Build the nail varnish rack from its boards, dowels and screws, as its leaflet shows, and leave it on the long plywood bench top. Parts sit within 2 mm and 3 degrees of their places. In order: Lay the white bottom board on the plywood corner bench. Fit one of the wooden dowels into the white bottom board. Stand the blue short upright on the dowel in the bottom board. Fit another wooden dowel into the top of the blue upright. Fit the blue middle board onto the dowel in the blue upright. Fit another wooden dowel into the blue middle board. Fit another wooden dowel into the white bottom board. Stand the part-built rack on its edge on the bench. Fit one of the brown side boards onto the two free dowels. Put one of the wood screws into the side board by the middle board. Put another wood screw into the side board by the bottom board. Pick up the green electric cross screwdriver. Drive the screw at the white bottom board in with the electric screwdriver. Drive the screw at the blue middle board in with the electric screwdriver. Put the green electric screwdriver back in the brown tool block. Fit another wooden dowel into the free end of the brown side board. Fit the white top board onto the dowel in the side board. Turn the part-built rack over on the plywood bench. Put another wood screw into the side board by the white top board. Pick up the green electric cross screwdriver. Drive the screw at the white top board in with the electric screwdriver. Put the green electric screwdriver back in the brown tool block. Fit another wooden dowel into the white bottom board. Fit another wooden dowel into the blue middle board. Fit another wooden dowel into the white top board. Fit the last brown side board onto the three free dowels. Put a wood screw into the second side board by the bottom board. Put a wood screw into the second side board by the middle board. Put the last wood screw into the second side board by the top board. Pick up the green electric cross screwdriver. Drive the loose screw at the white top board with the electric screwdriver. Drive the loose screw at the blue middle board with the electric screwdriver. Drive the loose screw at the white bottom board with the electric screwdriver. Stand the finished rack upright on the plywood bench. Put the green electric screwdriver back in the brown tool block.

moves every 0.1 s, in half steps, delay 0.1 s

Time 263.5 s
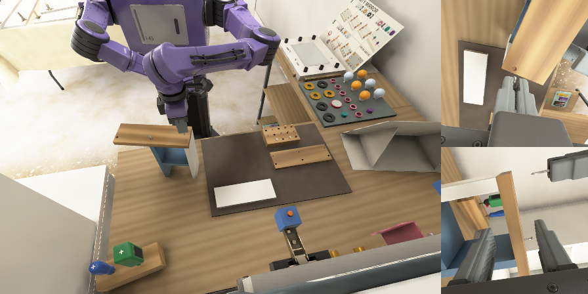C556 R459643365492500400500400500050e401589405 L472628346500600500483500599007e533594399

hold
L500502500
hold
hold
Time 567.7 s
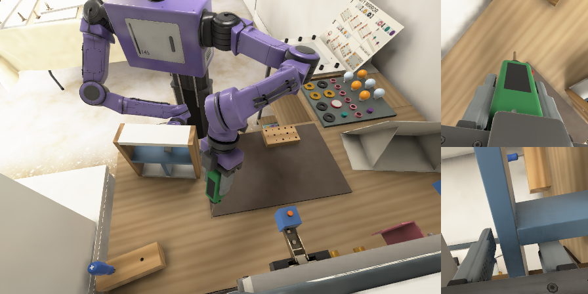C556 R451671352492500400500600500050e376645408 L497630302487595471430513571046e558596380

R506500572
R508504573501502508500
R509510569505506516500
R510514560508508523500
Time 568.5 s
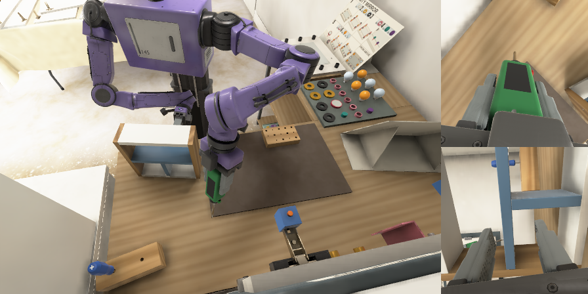C556 R454674372487504401486599506050e379654417 L497630302487595471430513571046e558596380

R499500502
hold
hold
B500500497
B500500486
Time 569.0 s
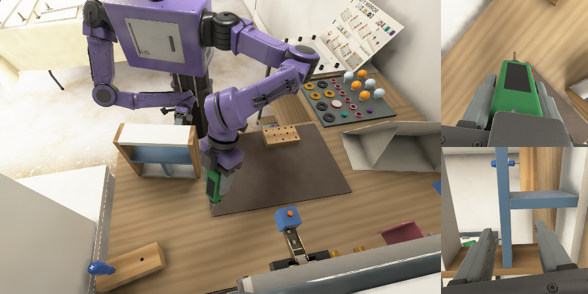C556 R454674373487504401485599506050e379655418 L497630302487595471430513571046e558596380

B500500470
L494498501 B500500453
R494500501 L490496500 B500500441
B500500432
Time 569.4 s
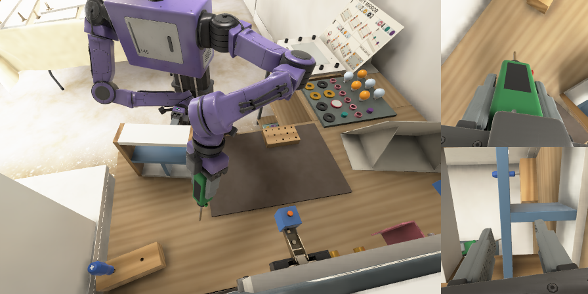C556 R447674373480504402485599507050e376655423 L485630299485595472436513576046e551596372

L494496501 B500500427
B500500425
B500500427
B500500433
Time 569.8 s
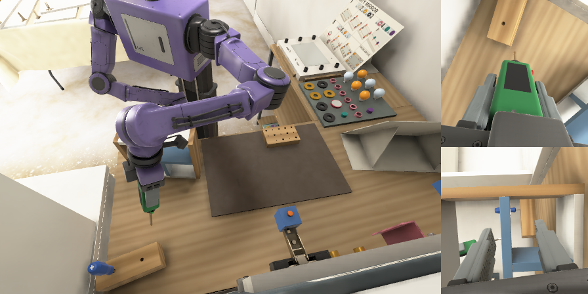C556 R428675376460504408487599510050e369655440 L450630295480595475453513587046e530596353

B500500442
B500500455
L504496501 B500500469
R503498500 L507496500499500502500 B500500485
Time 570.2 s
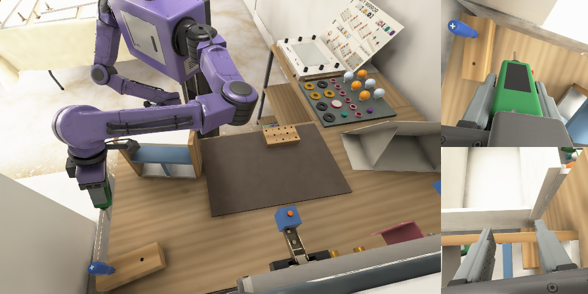C556 R413675381445504417489599512050e366655454 L420630298476595479468513594046e510596341

hold
hold
R503500500
hold
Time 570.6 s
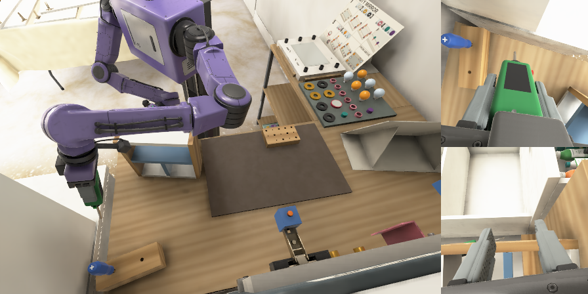C556 R412674382443504418489599512050e366655456 L417630299475595479471513595046e507596340

hold
hold
L502498501
hold
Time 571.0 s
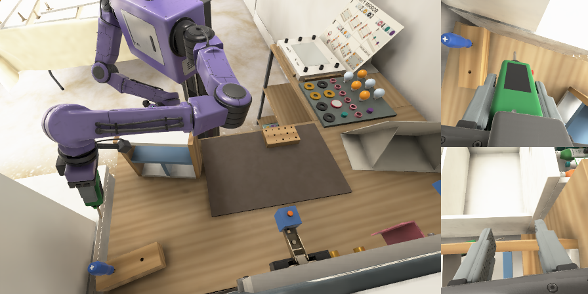C556 R412675382443504418489599512050e366655456 L417630299475595479471513595046e507596340

hold
hold
L508500486502500497500
L520502467505498494500
